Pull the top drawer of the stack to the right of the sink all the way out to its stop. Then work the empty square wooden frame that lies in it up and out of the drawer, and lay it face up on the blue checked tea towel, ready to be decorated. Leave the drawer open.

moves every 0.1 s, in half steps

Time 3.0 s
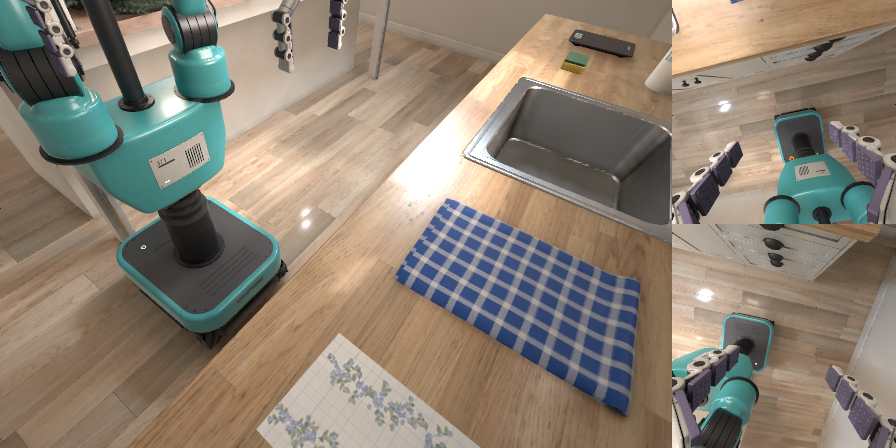C548 R411553341500600500443500418116e351496430 L494560395500600500442500418116e423496475

R499498502 L499498502
R506504501499500497500
R521516499495500496500
R540536495494500490500
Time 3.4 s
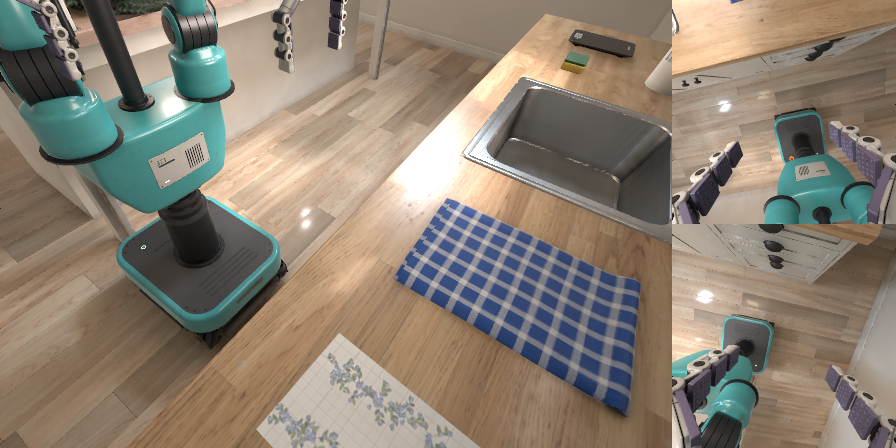C548 R413555341501600499443500418116e351496430 L494560395500600500442500418116e423496475

R563554491489500486500
R582572487486500482500
R596584485484500479500
R605592485483500476500
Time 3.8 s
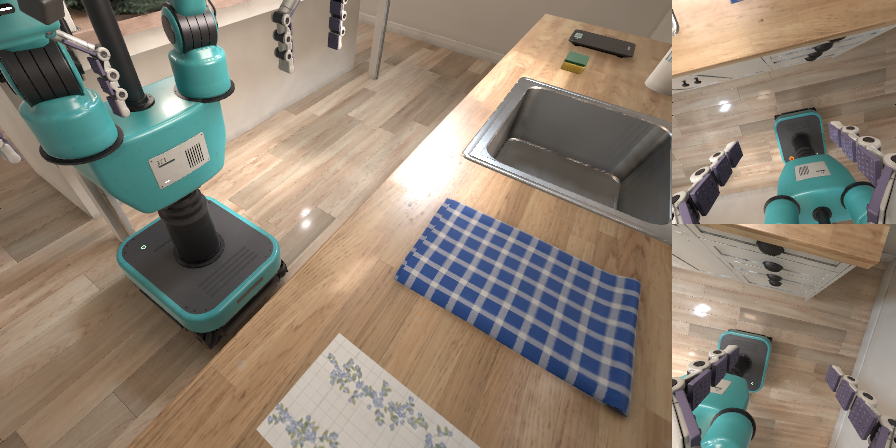C548 R426567338510599492443499418116e351496427 L494560395500600500442500418116e423496475

R610596485484500474500 L498496504
R611598483484500474500
R611598483482500473500
R611596483482500473500
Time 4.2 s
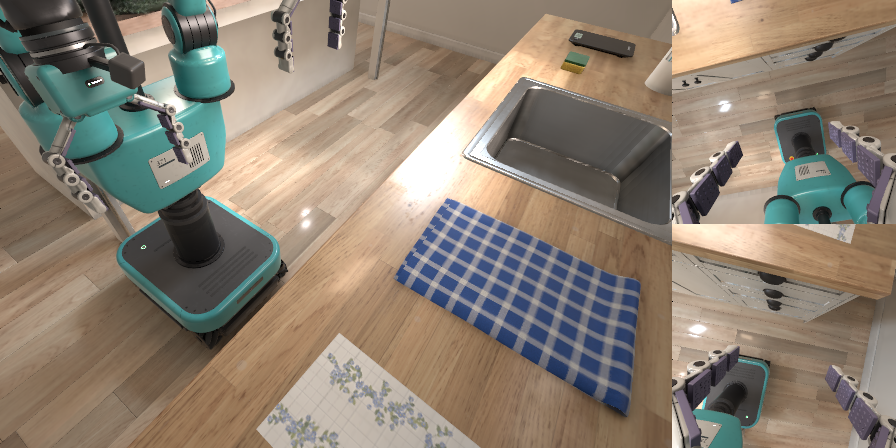C548 R444583335523596483442499418116e356495420 L494560395500600500442500418116e423496475

R611596483482500473500
R609596482482500473500
R608598484482498473500
R606598483482498473500
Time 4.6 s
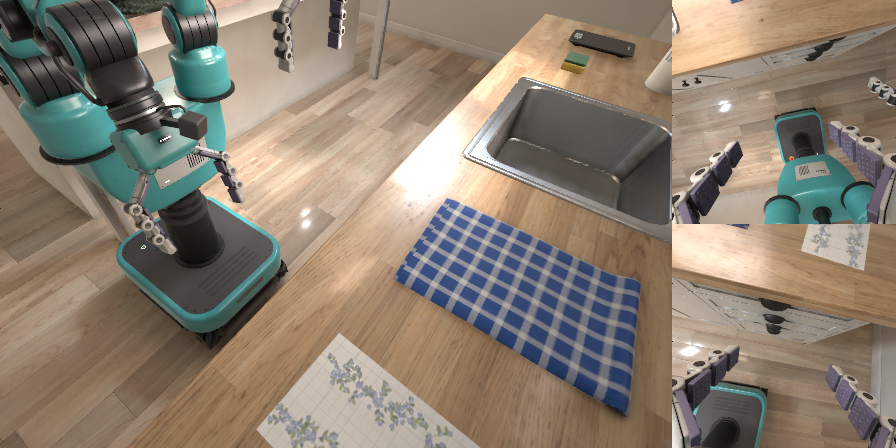C548 R461599332536589474443499418116e366495411 L494560395500600500442500418116e423496475

R603600481482500473500
R596602482484500474500
R587606480484500474500
R580604481483500476500
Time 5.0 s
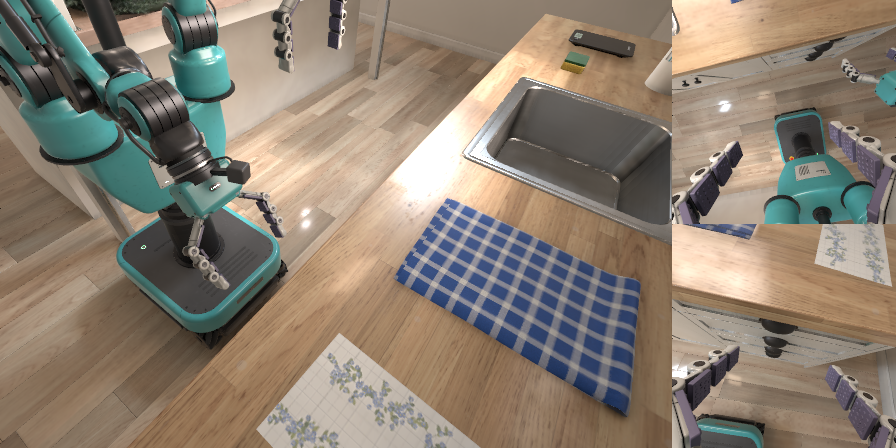C548 R477616329548580466442500418116e383499399 L494560395500600500442500418116e423496475

R572602480485500477500
R562588483487500480500
R546572487490500484500
R529548492494500490500
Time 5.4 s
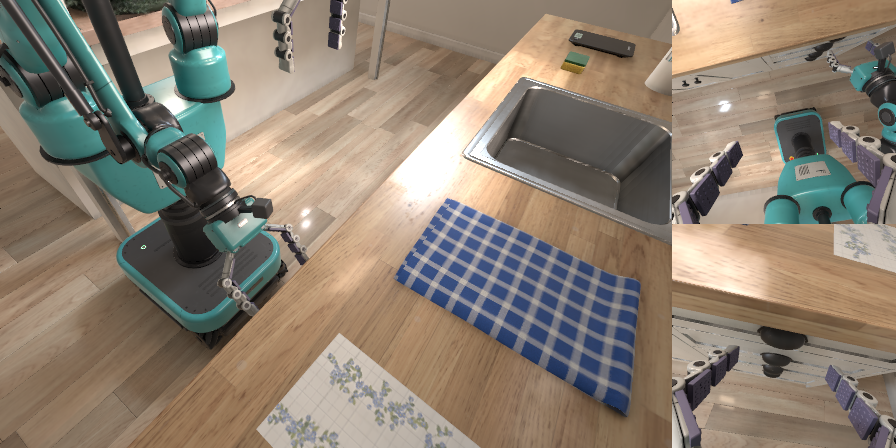C548 R487631326557572460442500418116e400509388 L494560395500600500442500418116e423496475

R515524496
hold
hold
hold
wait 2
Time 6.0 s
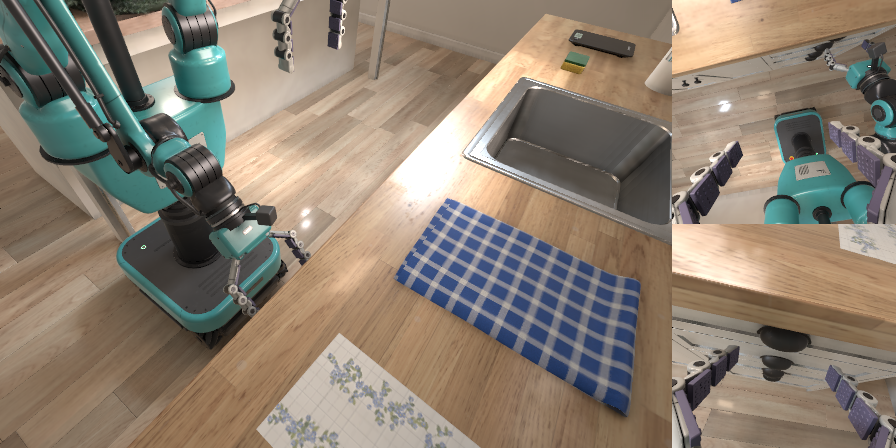C548 R488633326558571460442500418116e403512385 L494560395500600500442500418116e423496475

hold
R499494502
hold
R499494502
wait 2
